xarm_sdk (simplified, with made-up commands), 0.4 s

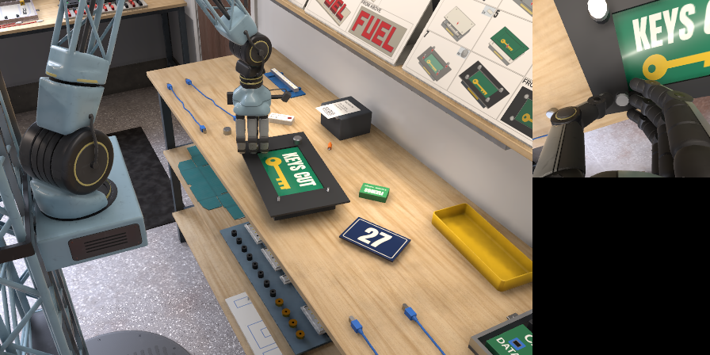R 530 211 77, 0 1 -100, -37 -93 -1, 26, tips 0 -25 175, 30 22 178, 0 24 178, -30 22 178. Camera 99 -1019 869, 29 77 -57, 93 -37 -2
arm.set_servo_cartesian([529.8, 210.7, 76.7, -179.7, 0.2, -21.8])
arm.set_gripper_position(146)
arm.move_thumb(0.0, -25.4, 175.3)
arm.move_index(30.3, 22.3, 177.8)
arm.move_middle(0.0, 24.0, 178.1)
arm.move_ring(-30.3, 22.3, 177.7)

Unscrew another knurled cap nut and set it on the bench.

arm.set_servo_cartesian([529.9, 210.1, 76.6, -179.8, 0.1, -25.6])
arm.set_gripper_position(49)
arm.move_thumb(0.0, -19.6, 173.4)
arm.move_index(30.3, 18.2, 176.9)
arm.move_middle(0.0, 19.4, 177.2)
arm.move_ring(-30.3, 18.3, 177.7)
